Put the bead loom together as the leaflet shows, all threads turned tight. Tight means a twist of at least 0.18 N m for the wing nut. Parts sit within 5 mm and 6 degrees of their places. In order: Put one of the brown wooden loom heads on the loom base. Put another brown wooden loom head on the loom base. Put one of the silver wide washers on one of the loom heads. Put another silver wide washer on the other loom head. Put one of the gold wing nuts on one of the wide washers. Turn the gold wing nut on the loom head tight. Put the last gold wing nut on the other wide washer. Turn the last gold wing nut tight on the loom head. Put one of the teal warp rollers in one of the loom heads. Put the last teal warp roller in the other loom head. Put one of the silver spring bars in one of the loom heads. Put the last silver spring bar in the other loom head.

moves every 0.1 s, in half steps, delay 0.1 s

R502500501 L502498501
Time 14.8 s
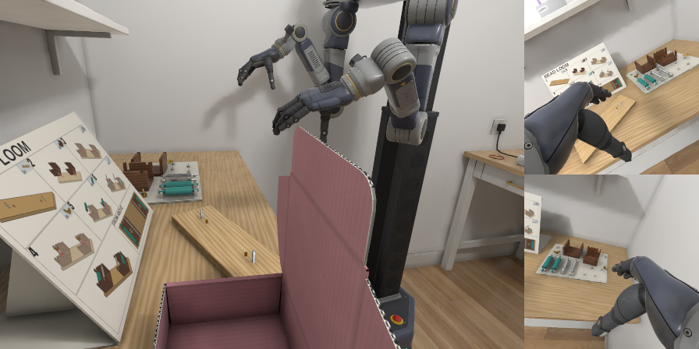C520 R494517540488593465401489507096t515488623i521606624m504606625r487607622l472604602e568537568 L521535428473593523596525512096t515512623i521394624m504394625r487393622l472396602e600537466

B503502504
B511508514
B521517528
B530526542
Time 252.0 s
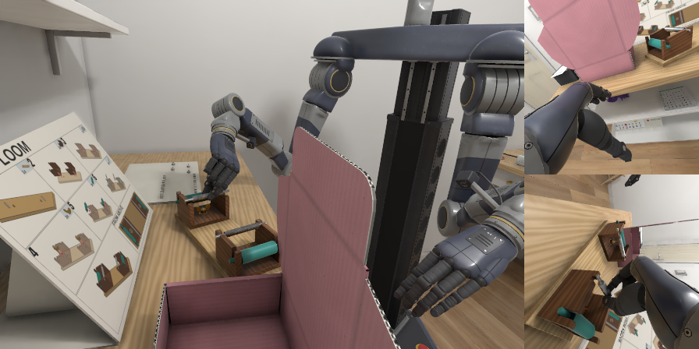C520 R469572418450579465558500419001t515535625i516558626m506545564r490542557l478541552e523578490 L566582352466593510582525551096t515512623i521394624m504394625r487393622l472396602e623584419

R502510502
R502506502
R502502500
hold
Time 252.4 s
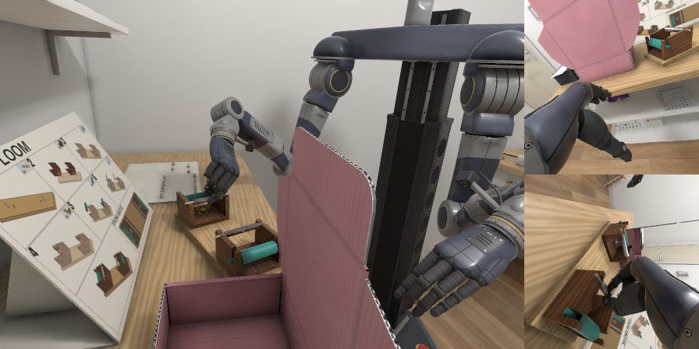C520 R469574418451579465558500419001t516535625i516558626m506545564r490542557l478541552e524579490 L566582352466593510582525551096t515512623i521394624m504394625r487393622l472396602e623584419

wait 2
Rt501505499i501495499
Rt499500500i500499500
Rt500498500i500501500
Rt500497500i500503500
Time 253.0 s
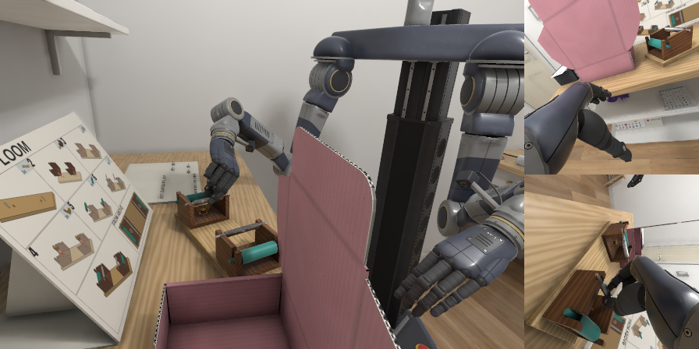C520 R470574418451579465558500419002t516534625i516559626m506545564r490542557l478541552e524579490 L566582352466593510582525551096t515512623i521394624m504394625r487393622l472396602e623584419

Rt500497500i499504500
Rt500495500i499506500m500500502r500499502l500500502
Rt500497499i499504499m500499505r500500504
Rm500499504r500499503l501498505
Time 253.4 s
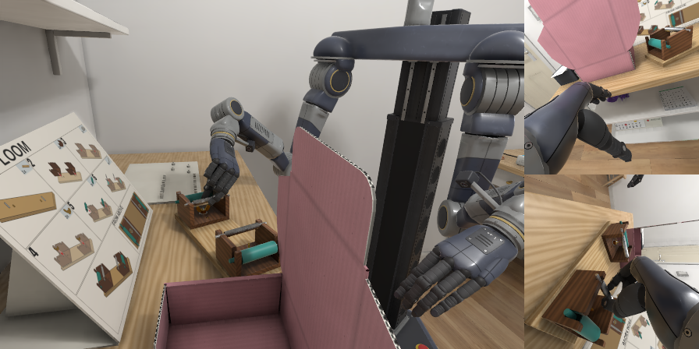C520 R470574418451579465558500419009t515530625i516564626m506545565r490542558l478541553e524579490 L566582352466593510582525551096t515512623i521394624m504394625r487393622l472396602e623584419

Rm500498505r500499506l500499503
Rm500498504l500500503
Ri500499500m500499504r500499504l500500502
hold
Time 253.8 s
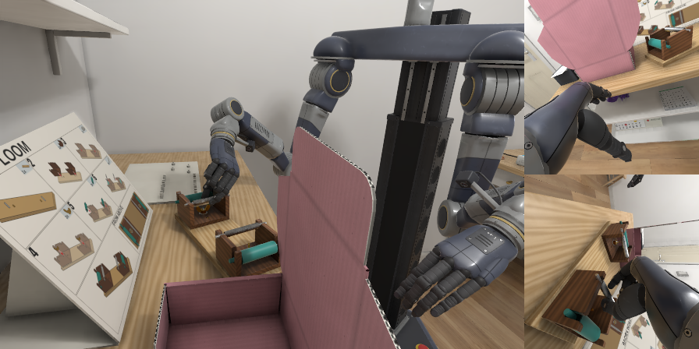C520 R470574418451579465558500419009t516529624i516565625m506542570r490540564l478540557e524579490 L566582352466593510582525551096t515512623i521394624m504394625r487393622l472396602e623584419

Rr500500501l500500501
Rm500501501r500500501l500500501
Rm500501501
R502494502t499491501i499510500m500501501
R502484502t499490501m500501501l501499501
R504464504t500492500
